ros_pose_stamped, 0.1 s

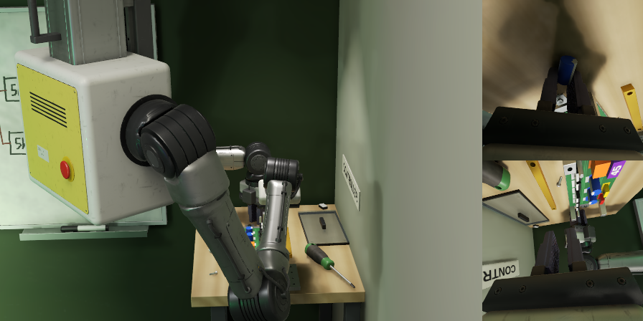R 473 23 133, 38 53 -75, -81 59 0, 15. L 566 215 13, 0 0 -100, 17 -99 0, 17. Base. Camera -624 -1296 884, 56 75 -34, 80 -61 -2
right_pose: {position: {x: 0.4735, y: 0.0226, z: 0.1333}, orientation: {x: -0.425, y: 0.834, z: 0.160, w: 0.312}}
right_gripper: {position: 0.0149}
left_pose: {position: {x: 0.5664, y: 0.2149, z: 0.0134}, orientation: {x: -0.996, y: -0.085, z: 0.001, w: 0.001}}
left_gripper: {position: 0.0168}
base: {forward: 0.0000, left: 0.0000, turn_left: 0.000}

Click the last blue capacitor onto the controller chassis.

right_pose: {position: {x: 0.4732, y: 0.0227, z: 0.1331}, orientation: {x: -0.425, y: 0.834, z: 0.160, w: 0.312}}
left_pose: {position: {x: 0.5664, y: 0.2149, z: 0.0194}, orientation: {x: -0.996, y: -0.085, z: 0.000, w: 0.001}}
left_gripper: {position: 0.0109}
base: {forward: -0.0001, left: 0.0000, turn_left: 0.000}
